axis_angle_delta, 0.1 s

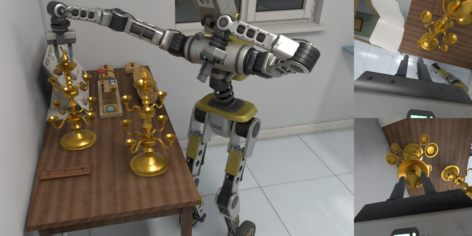R 480 -502 1195, 0 0 -100, -73 69 0, 41. L 337 97 1208, 44 -19 -88, -63 -77 -15, 24. Base. Camera 1382 758 1743, -70 -52 -50, -59 81 -1

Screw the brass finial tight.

right position: 0.0 0.0 0.0; rotation: 0.00 0.00 -1.00 6.0; gripper: 0.1
left position: 0.0 0.0 0.0
base: 0.0 0.0 0.0
